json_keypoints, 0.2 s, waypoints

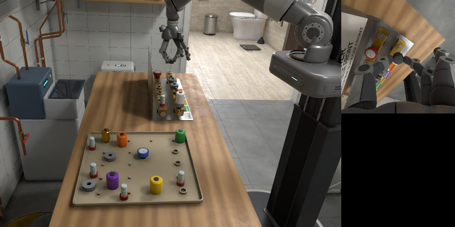R 396 -608 139, -2 0 -100, -94 -35 2, 24, tips 0 -25 176, 30 99 175, 0 23 178, -30 95 176. Base. Camera 891 944 677, -28 -84 -47, -96 28 6
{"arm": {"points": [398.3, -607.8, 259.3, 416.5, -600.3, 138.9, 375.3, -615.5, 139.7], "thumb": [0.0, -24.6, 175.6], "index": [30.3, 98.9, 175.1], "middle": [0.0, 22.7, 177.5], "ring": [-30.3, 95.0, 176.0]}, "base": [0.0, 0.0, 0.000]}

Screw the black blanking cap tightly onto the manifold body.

{"arm": {"points": [396.2, -615.1, 230.0, 407.9, -612.0, 109.8, 380.3, -621.1, 110.4], "thumb": [0.0, -14.0, 172.4], "index": [30.3, 98.8, 175.2], "middle": [0.0, 6.2, 172.2], "ring": [-30.3, 95.1, 175.9]}}
